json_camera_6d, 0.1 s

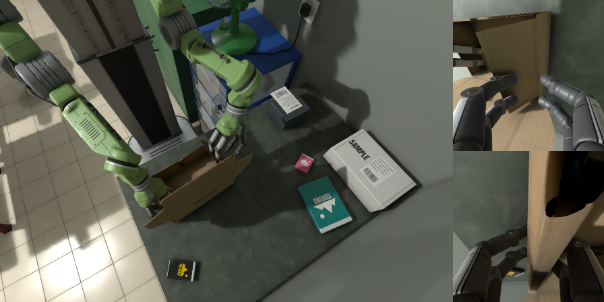R -200 199 757, 28 68 68, 79 -57 24, 4, tips 19 -6 143, 18 13 143, -18 12 145, -18 -7 145. L -5 9 732, -21 79 58, 80 -21 57, 32, tips 18 24 147, 18 -24 146, -18 -24 147, -18 24 147. Base. Camera 799, 2 -42 -91
{"right": {"position": [-0.200, 0.199, 0.757], "rotation": [-0.548, -0.468, 0.693, 0.788, -0.567, 0.241], "gripper": 0.004, "thumb": [0.019, -0.006, 0.143], "index": [0.018, 0.013, 0.143], "middle": [-0.018, 0.012, 0.145], "ring": [-0.018, -0.007, 0.145]}, "left": {"position": [-0.005, 0.009, 0.732], "rotation": [-0.568, -0.577, 0.586, 0.796, -0.207, 0.568], "gripper": 0.032, "thumb": [0.018, 0.024, 0.147], "index": [0.018, -0.024, 0.146], "middle": [-0.018, -0.024, 0.147], "ring": [-0.018, 0.024, 0.147]}, "base": [0.000, 0.000, 0.000]}

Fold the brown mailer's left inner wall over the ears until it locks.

{"right": {"position": [-0.200, 0.199, 0.757], "rotation": [-0.546, -0.463, 0.698, 0.788, -0.566, 0.242], "gripper": 0.000, "thumb": [0.019, 0.010, 0.134], "index": [0.018, 0.001, 0.140], "middle": [-0.018, -0.013, 0.131], "ring": [-0.018, 0.021, 0.125]}, "left": {"position": [-0.015, 0.024, 0.738], "rotation": [-0.562, -0.561, 0.608, 0.818, -0.268, 0.508], "gripper": 0.034, "thumb": [0.018, 0.024, 0.147], "index": [0.018, -0.025, 0.146], "middle": [-0.018, -0.025, 0.147], "ring": [-0.018, 0.024, 0.147]}, "base": [0.000, 0.000, 0.000]}
